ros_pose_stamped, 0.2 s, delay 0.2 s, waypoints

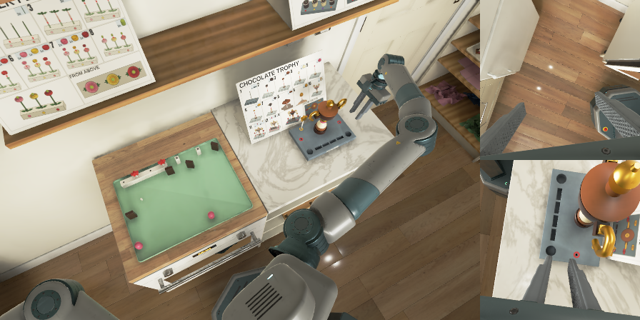R 103 -892 1013, 9 18 -98, 85 -53 -2, 30. L 558 554 1072, 0 0 -100, 0 -100 0, 128. Base. Camera 119 8 2063, 25 -38 -89, -85 -52 -2
right_pose: {position: {x: 0.1034, y: -0.8923, z: 1.0133}, orientation: {x: -0.871, y: -0.480, z: -0.085, w: 0.057}}
right_gripper: {position: 0.0297}
left_pose: {position: {x: 0.5582, y: 0.5540, z: 1.0724}, orientation: {x: -1.000, y: 0.000, z: 0.000, w: 0.000}}
left_gripper: {position: 0.1280}
base: {forward: 0.0000, left: 0.0000, turn_left: 0.000}

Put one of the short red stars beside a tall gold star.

right_pose: {position: {x: 0.0989, y: -0.7895, z: 1.0033}, orientation: {x: -0.872, y: -0.479, z: -0.078, w: 0.065}}
left_pose: {position: {x: 0.5596, y: 0.5540, z: 1.0713}, orientation: {x: -1.000, y: 0.000, z: 0.000, w: 0.000}}
base: {forward: 0.0003, left: 0.0002, turn_left: 0.001}
